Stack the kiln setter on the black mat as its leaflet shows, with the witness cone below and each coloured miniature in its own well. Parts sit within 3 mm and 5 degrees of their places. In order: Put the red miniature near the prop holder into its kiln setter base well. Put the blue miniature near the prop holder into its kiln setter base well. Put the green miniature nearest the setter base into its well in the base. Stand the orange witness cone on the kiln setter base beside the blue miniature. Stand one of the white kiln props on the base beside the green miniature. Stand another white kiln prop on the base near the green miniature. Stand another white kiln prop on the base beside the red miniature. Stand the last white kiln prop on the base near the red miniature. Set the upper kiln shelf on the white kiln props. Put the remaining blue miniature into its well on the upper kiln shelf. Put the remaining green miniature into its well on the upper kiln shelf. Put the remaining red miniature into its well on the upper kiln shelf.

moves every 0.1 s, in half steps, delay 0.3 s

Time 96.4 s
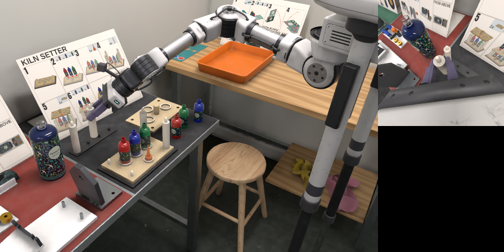C535 R431655477425564484480500598023e536601549

R523538470
R510538488499502499500
R501526499
R500514500
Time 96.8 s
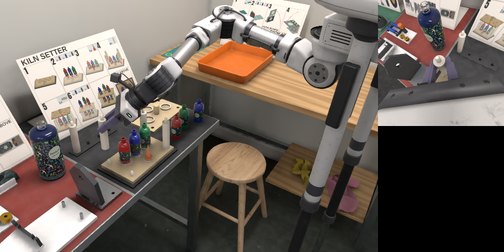C535 R441659465424564490486500599023e533603545

hold
hold
hold
R500502500
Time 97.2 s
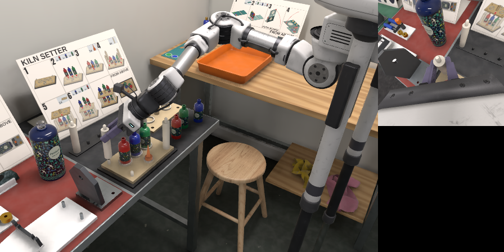C535 R441664464424564490487500599023e532605545

R500506500
R500510500
R500510500
R501512499
R501512499
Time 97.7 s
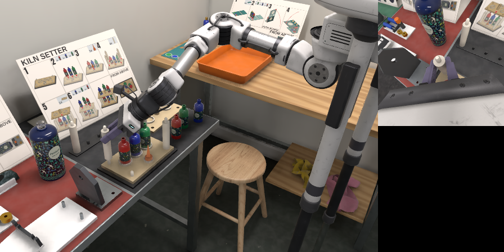C535 R441665464424564490487500599023e532606545

R500512500
R500510500
R500510500
R500510500
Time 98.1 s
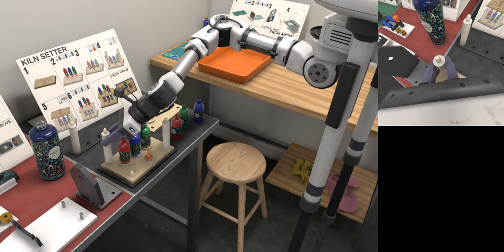C535 R441667464424564490487500599023e532608545

R500510500e496498493
R500510500e496498493
R500508500e499506499
Re499506499
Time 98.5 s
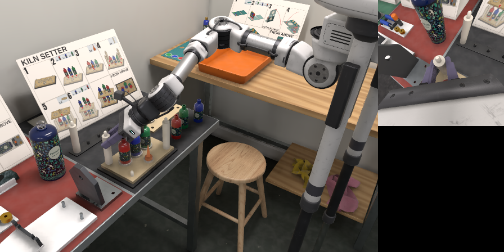C535 R441669464424564490487500599023e532609544

hold
hold
R500504500500500500523
hold
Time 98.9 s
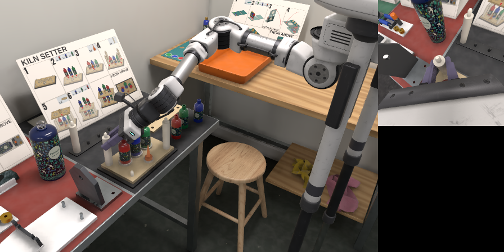C535 R441670464424564490487500599023e531609544

hold
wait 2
R500500500
hold
hold
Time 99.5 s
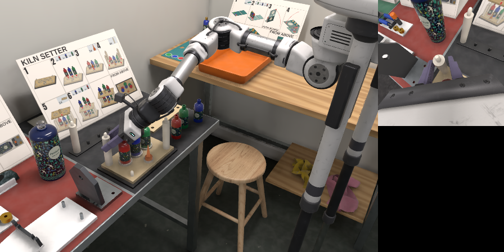C535 R441671464424564490487500599046e531610544

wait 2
R510480502
R521458505
R524434513
R512424524e524446519
R483432541e522448515
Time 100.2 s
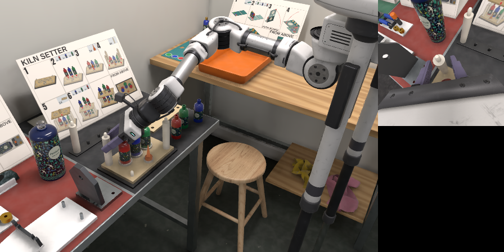C535 R443668464424564490487500599046e533607546

R455448554
R429468562501502501500
R415488561
R414510554
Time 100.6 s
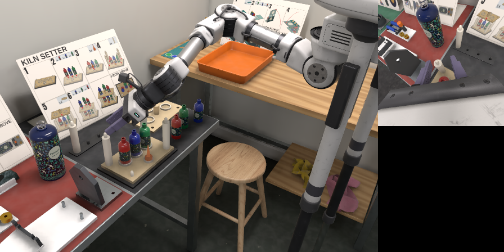C535 R444656469424564490487500599046e536599549

R420526543e478526480
R441536525500500500500e481522480
R464536509e485522484
R484528501
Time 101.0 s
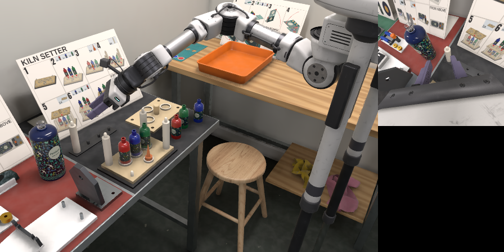C535 R425652482423564491488500599046e535601547

R493514498
hold
hold
hold
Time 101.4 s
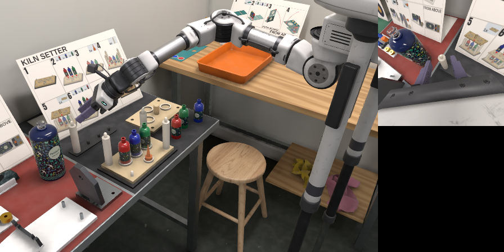C535 R418658484423563491488500599046e533604545

R489522500501500499500
R477542497
R470556495
R470556495499498499500
R475550496
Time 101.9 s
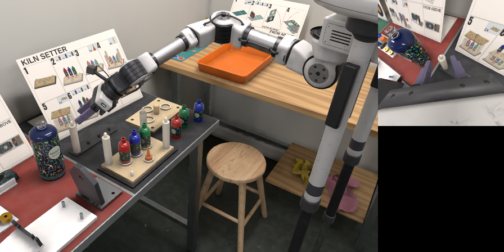C535 R417661484424564491488499599046e531607543

R480538499500500500500
R489520500
R497506500
hold
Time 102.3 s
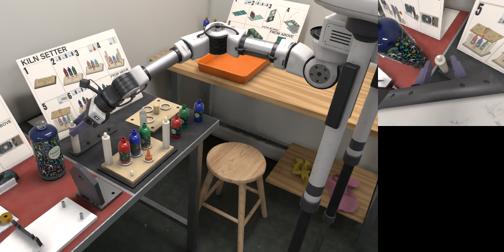C535 R411671483424564490487500599046e528613539

hold
R500500500500500500460
R500500500500500500460
R500500500500500500460
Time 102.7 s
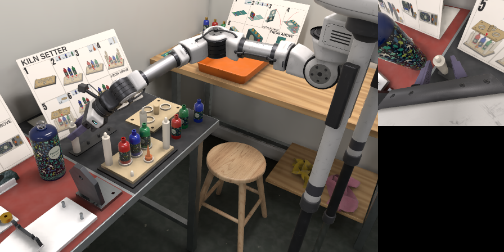C535 R410673483424564490487500599046e527615538

hold
hold
R500500500500500500469
hold
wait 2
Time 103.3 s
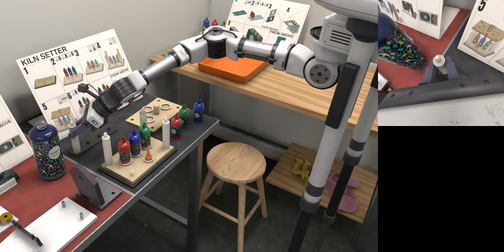C535 R410673483424564490487500599023e527615538

hold
R499482499
R500464500
R503440497e503462503
R510426493e505454506
R526416484e514442512
R543414473
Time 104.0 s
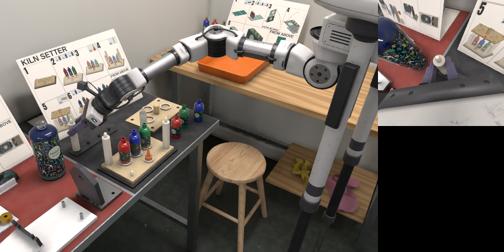C535 R410669483424564490487500599023e528611538

R558416462
R566424457
R573434453
R576440453
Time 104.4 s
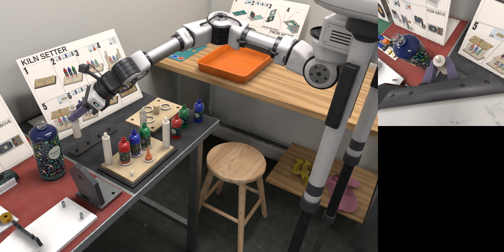C535 R416652479424564491487499599023e531599541

R581446448
R584452446e513480507
R586466446e507490504
R588486444
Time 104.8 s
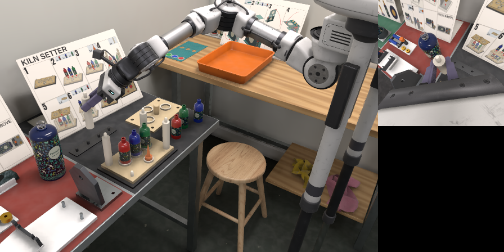C535 R430640471424564491487499599023e534592543

R582518447
R572548451
R553580463
R535596475
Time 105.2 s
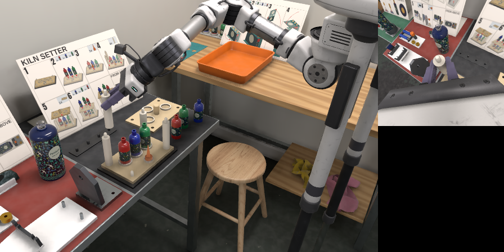C535 R448633460424565491487499599023e536588544

R520600486e479552492
R512592492e483534488
R506570495e489518491
R503548497e492518494
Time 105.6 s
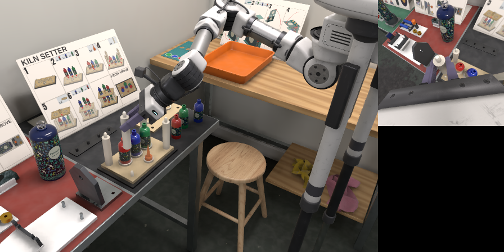C535 R460648452424565491487499599023e533594541

R500526500e496514498
R500512500e499508501
R500502500e499504499
hold
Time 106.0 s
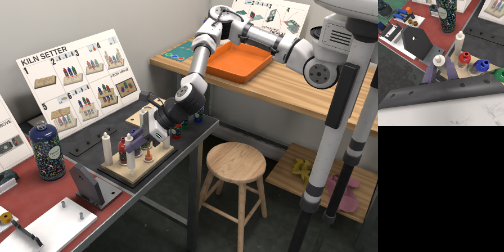C535 R461664451425565491487499599023e530600539

hold
hold
R500502500
R500506500
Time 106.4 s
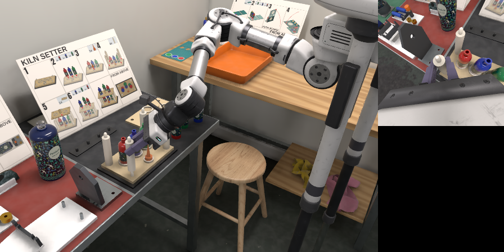C535 R461665451425565491487499599023e530601539

R500510500
R500510500
R500510500
R500508500
R500508500
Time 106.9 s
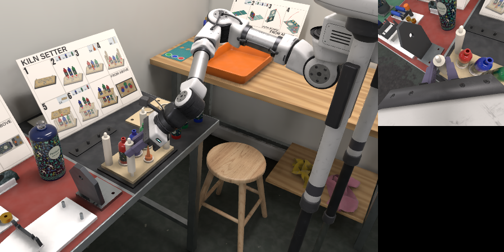C535 R461666451425565491487499599023e529602539

R500510500
R500510500
R500510500
R500508500
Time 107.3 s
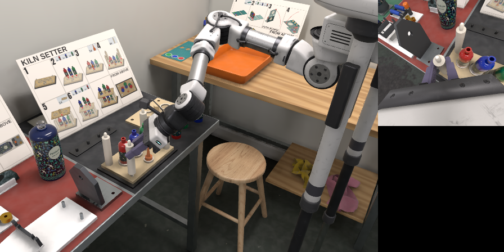C535 R461669451425565491487499599023e529604539

R500508500
R500508500
Re500498500
hold
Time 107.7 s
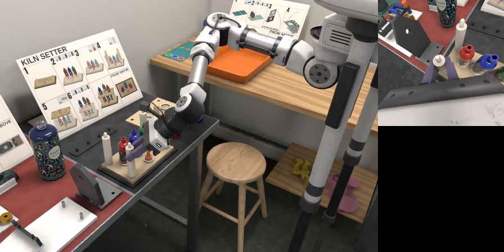C535 R461670451425565491487499599023e529605539

hold
hold
R500500500500500500521
hold
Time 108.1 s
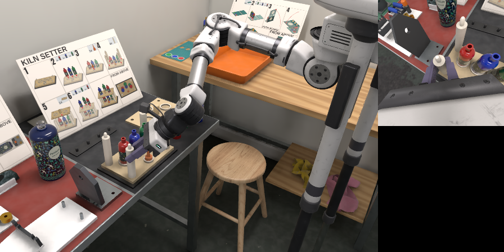C535 R461671451425565491487499599023e529605539

hold
hold
hold
hold
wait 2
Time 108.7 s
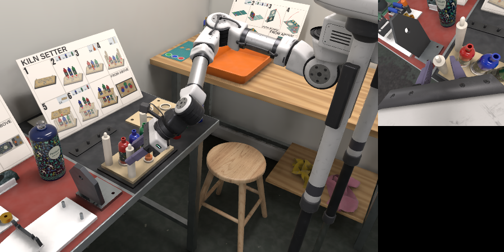C535 R461671451425565491487499599044e529605539

R510482502
R521464505
R534442515500498503500e523458525
R542432532e537446539
R545436556499498501500e556448560
R545450576499498501500e571460576
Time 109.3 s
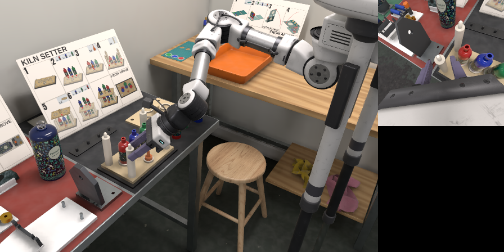C535 R464666452425565491487499599044e530603540

R537466592500498503500e583470582
R531478600500498503500e593476580
R527490604500498503500e600486579
R523498605e603492571
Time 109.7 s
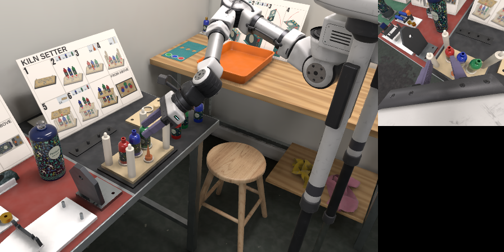C535 R474655464424564489485500599044e541593552

R520506605501498501500e605522574
R518510607501496501500e611538568
R517512608500496503500e613528555
R515514607e608508538
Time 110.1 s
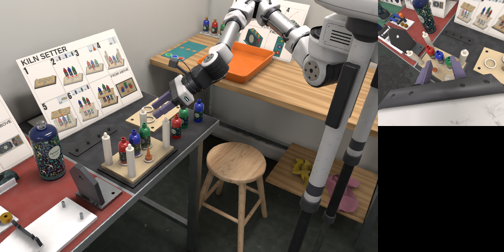C535 R479653486423563488484499599044e561589568

R514518605500498503500e601498525
R513522604
R511524605501496501500
R508528605e566486503
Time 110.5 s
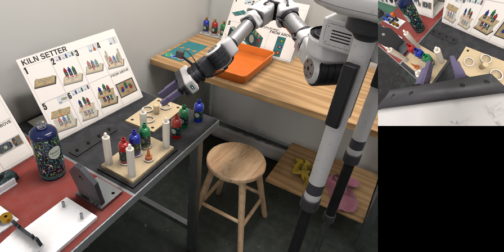C535 R484656511422562486482500598044e589594581

R503536602499498501500e551488501
R499544595499498501500
R488554577
R481558556500498500500
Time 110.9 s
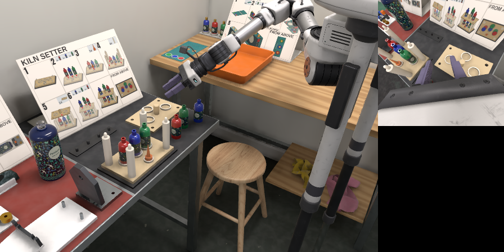C535 R485662532422561484480500598044e604592582

R478550529
R481536509
R487520498
R493510498
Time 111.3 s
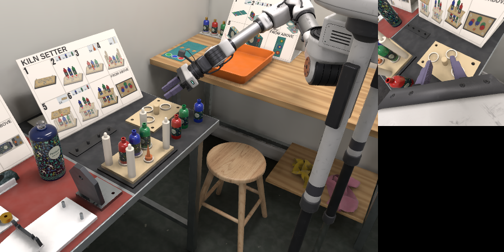C535 R482673545422560482478500598044e603597583

hold
hold
hold
R492516497
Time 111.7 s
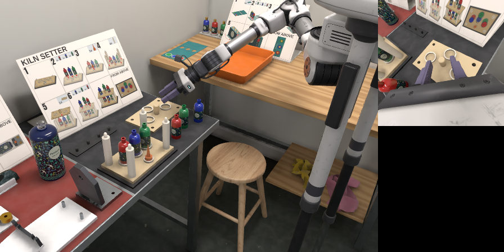C535 R480676545422560483478500598044e602601584

R482534492500502500500e483544505
R473548492e474554505
R472550494
R476542495
R482530495
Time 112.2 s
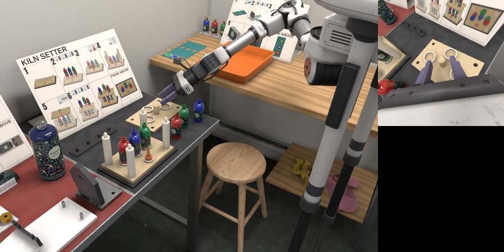C535 R478680544422560483479500598044e598608584

R490516498e500538500
Re503524500
hold
hold
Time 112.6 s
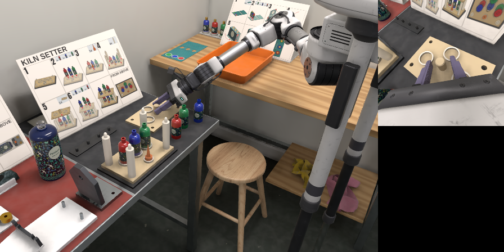C535 R473688543422560483479500598044e595617584

hold
hold
R500500500500500500460
R500500500500500500460
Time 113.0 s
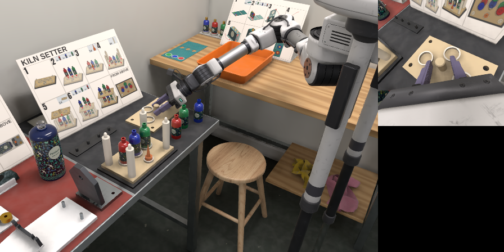C535 R473688543422560483479500598044e595618584

R500500500500500500460
hold
hold
hold
R500500500500500500461
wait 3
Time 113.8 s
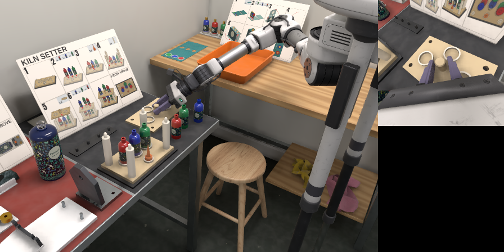C535 R473688543422560483479500598022e595618584

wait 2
R500478500
R500452497
R499416496
R499394490499500501500e503406492
R498384480e498394483
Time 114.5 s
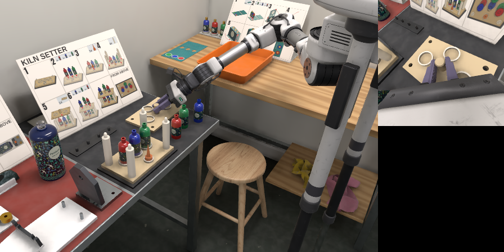C535 R473684543422560483479500598022e595614584

R497386467e494398476
R494394450500502503500e491420476
R492402439e489462486
R489418422e480510499
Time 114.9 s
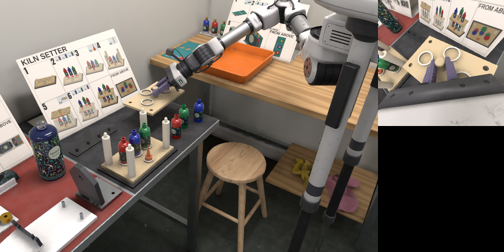C535 R472665540422560483480501598022e595598583

R488436409500500500500e462522500
R487454396e439516491
R486468389500502503500e426506482
R486482386e414506474
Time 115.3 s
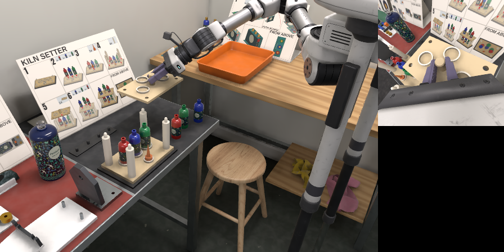C535 R471647525422560485481500598022e593588580

R486492386499502501500e408506466
R486498386e404510459
R488504385e402512452
R489518395e408520449
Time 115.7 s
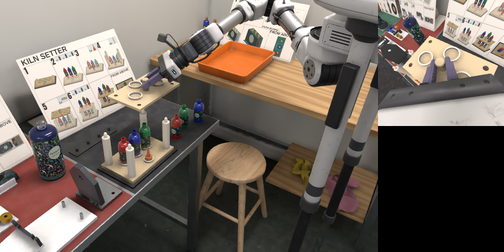C535 R467642499421560486482500598022e572591574

R491530412e421524451
R494536445e449528469
R499534476e474524484
R502524496
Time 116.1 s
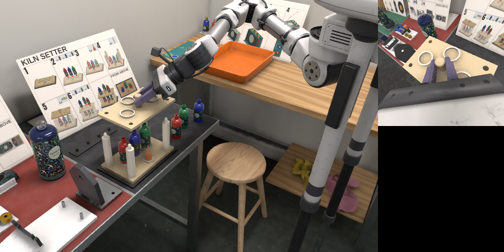C535 R464645478421560486483499598022e553595564

R503510500
hold
hold
R500498500
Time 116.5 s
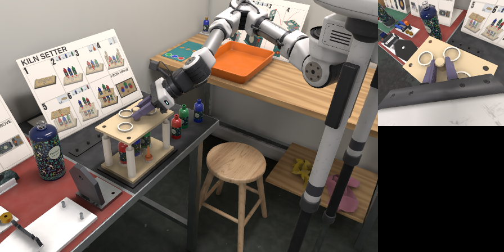C535 R464651475421560486482500598022e550598562

hold
R500498500500502500500
R501502499
R503506497
R501508499
R501508499
